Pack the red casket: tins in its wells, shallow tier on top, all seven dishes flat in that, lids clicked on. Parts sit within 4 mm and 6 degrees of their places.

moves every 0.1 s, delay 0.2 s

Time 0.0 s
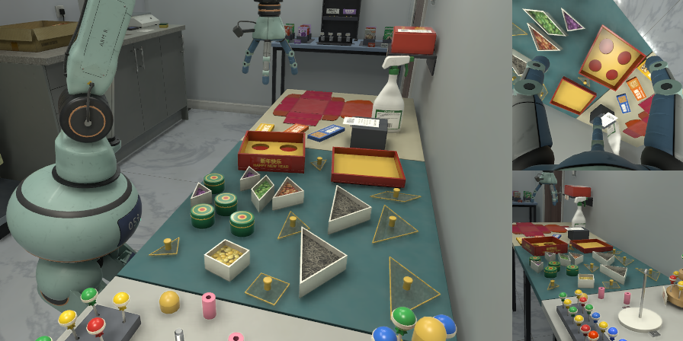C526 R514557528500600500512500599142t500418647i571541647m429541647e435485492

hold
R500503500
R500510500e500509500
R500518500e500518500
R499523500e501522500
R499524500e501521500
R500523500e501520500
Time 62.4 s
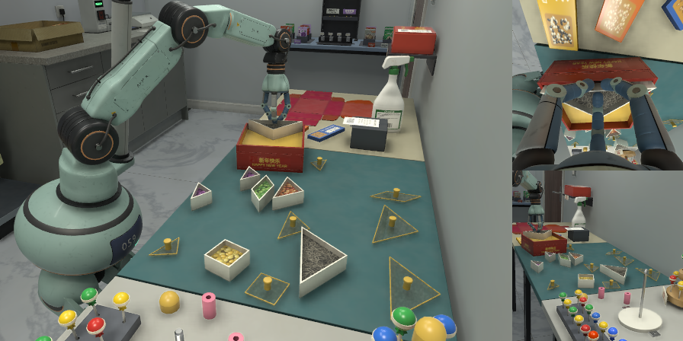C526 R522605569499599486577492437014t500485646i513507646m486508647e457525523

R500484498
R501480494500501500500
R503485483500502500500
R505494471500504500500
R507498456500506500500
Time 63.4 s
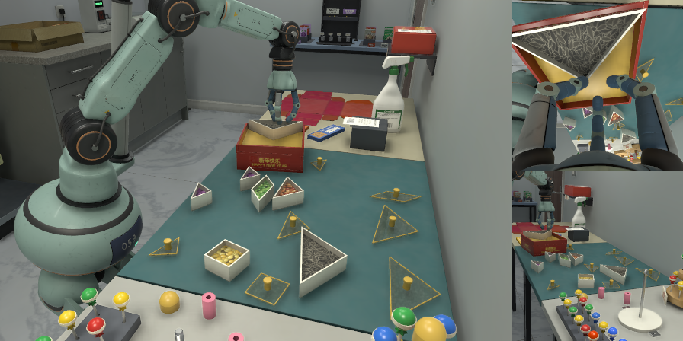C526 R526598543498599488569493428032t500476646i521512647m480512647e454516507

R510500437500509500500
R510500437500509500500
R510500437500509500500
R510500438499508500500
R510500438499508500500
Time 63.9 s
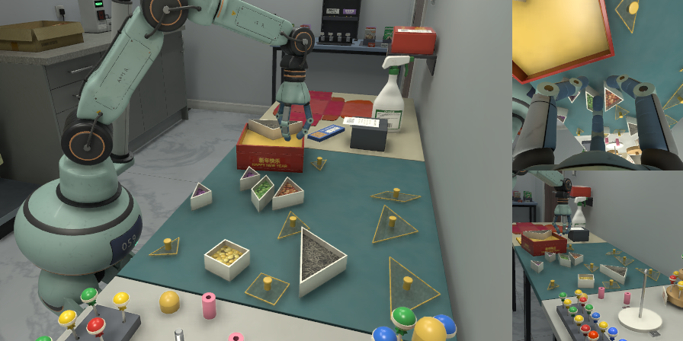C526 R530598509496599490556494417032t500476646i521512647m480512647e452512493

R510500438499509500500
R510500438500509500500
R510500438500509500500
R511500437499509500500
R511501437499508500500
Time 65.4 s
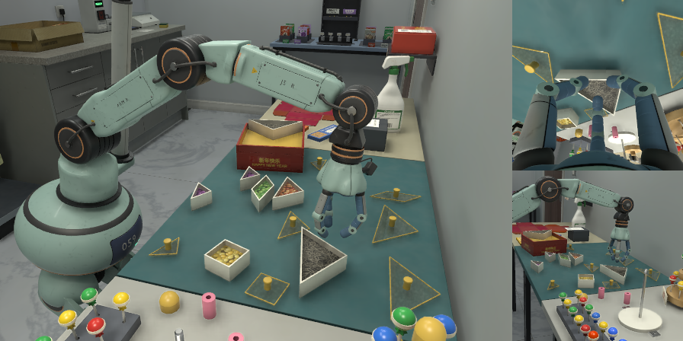C526 R543613416490599493515495401032t500476646i521512647m480512647e471537456

R500500500
hold
Rt500504501i495497500m505497500
R501503500
R501506500t500505500i495497500m505497500
R501510500t500506500i495497500m505497500
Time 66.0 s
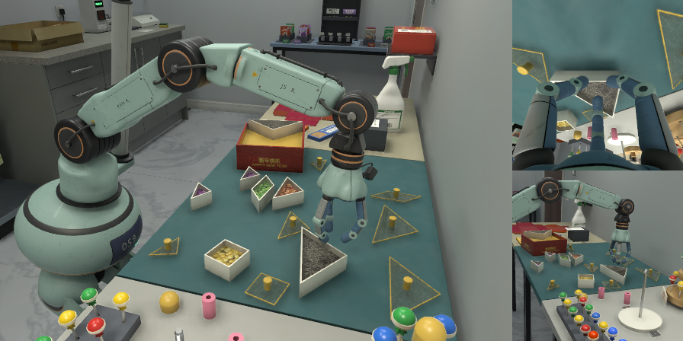C526 R543614415491599493515494401030t500477647i520511647m480512647e471537456

R500513500t500506500i495497500m505497500
R500512500t500506500i494497500m505497500
R500508500t500506499i494497499m505497499
R500504500t500506499i494497499m505497499
R500502500t500505500i495497500m505497500
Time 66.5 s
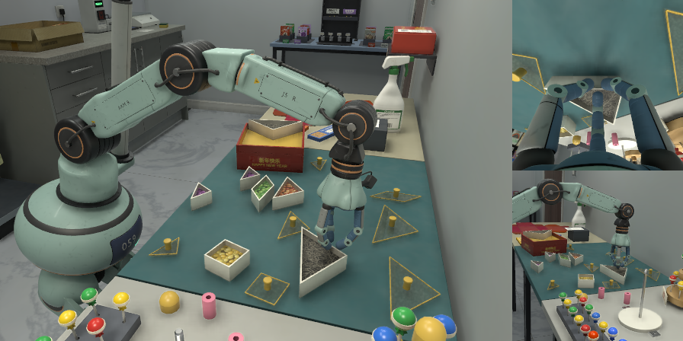C526 R543619415491599493514494401012t500486647i512507647m488507647e472539455

R500502500t500505500i495497500m500499500
Rt500505500
R500502500t500503498i495498497m507496497
Rt500507495i489494492m514492492
Rt500512492i484491488m519489488
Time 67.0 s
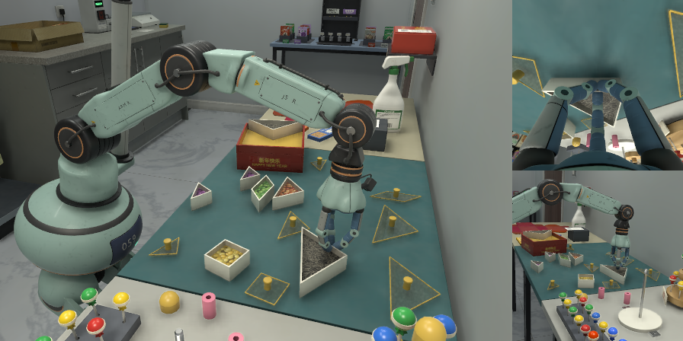C526 R543621415491599493514494401003t500492648i507504648m489506648e472539455

Rt500510494i486492490m516490490
Rt500508496i489494493m513492492
R500496500
R500491502
R499479508500495500500
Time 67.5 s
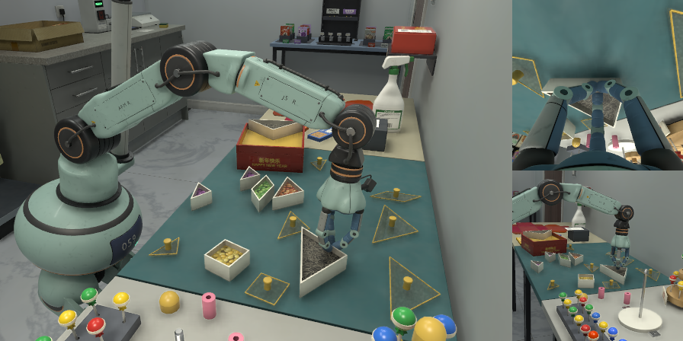C526 R543621415491599493514494401000t500493646i506503646m491505647e472539455

R497467516501488500500
R494459529503478500500t500509495i488494492m514492491
R493456541504469501500t500510494i486493491m516491490
R491457551504462501500t500512494i484492490m518490489
R490463555505459501500t500512493i484492489m518490488
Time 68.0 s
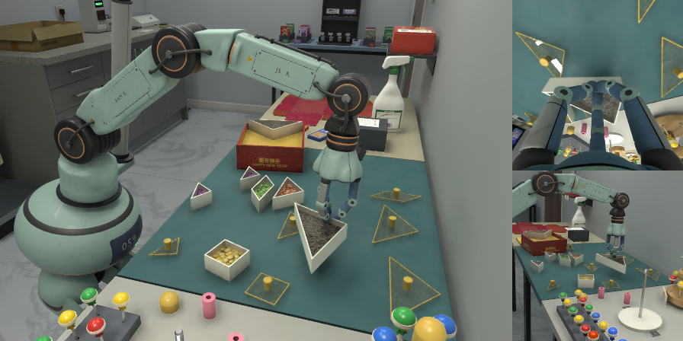C526 R542605425493600494538497408000t500492646i506502646m491505647e468531460

R490476556505459500500
R490489556504458500500
R490496557504457500500
R490498556504458499500
R490499556503458499500
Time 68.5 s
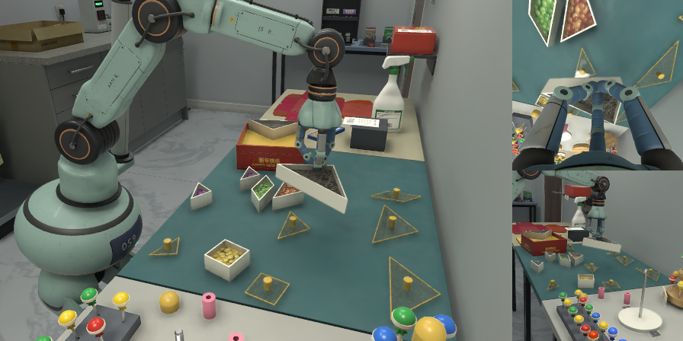C526 R538592455497600497592501461000t500493646i506502646m491505647e456515473

R490500556503458499500
R490500556503457498500
R490500555502458497500
R490499556502458497500
R490500556502458497500
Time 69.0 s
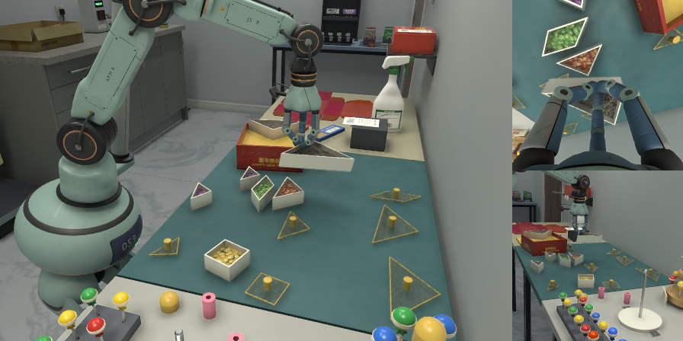C526 R533592486501600501592498539000t500493646i506502646m491505647e448509482

R491500555501458497500
R490499555501458496500
R490499555501459496500
R490500552500461496500
R492502544500466496500
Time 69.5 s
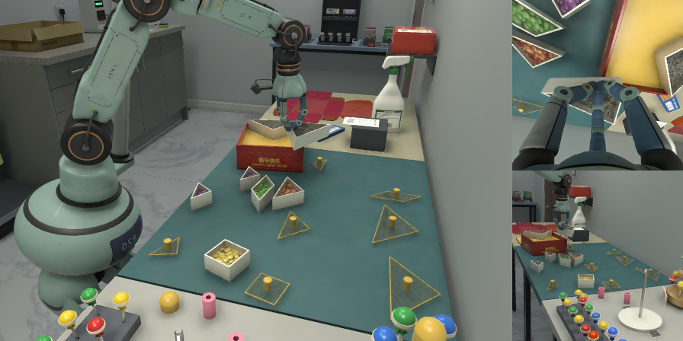C526 R528592517506600505536493593000t500493646i506502646m491505647e444506489

R494503535500473496500
R497506521500484498500
R499508509500493499500
R500506502
R500502500501500500500
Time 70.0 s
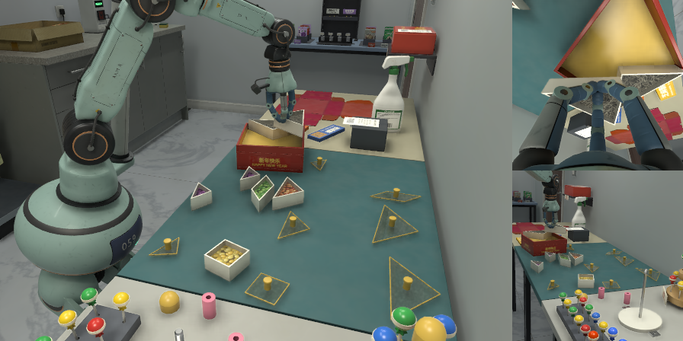C526 R526594536508599507488494599000t500493646i506502646m491505647e444507495

hold
R500499500
hold
R500495500501500499500
R500492500
R499494500502501499500
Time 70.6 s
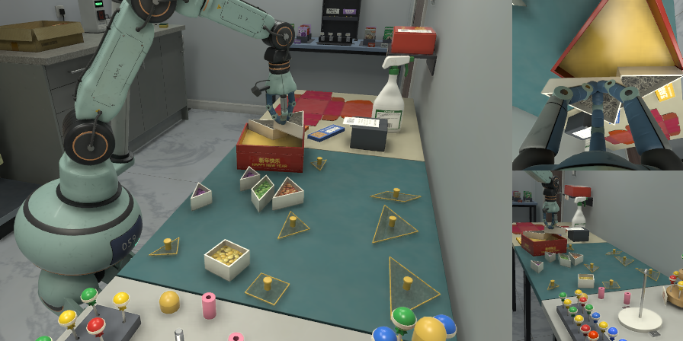C526 R526595536508599508487493599000t500493646i506502646m491505647e444507496

R500499500503501498500
R500504500503501498500
R499507500
R500505500
hold
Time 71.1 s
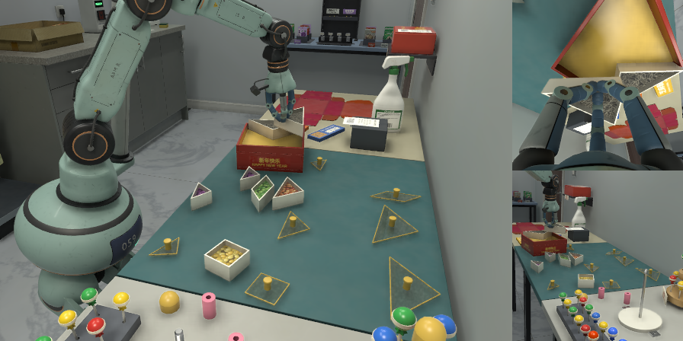C526 R526593536511599512488489599000t500493646i506502646m491505647e443506494

hold
hold
R499500500
R499501500
R499502499
